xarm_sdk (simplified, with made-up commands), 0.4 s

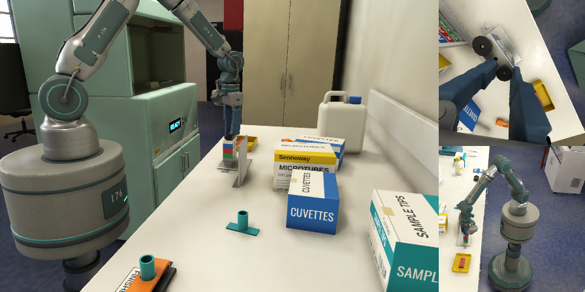R 469 305 118, 0 -1 -100, -57 82 0, 28. Camera 626 -776 399, -17 94 -30, 98 18 -1
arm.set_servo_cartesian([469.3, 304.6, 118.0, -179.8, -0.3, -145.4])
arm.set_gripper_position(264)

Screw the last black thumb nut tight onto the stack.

arm.set_servo_cartesian([482.7, 305.9, 118.5, -180.2, 0.3, -202.6])
arm.set_gripper_position(181)
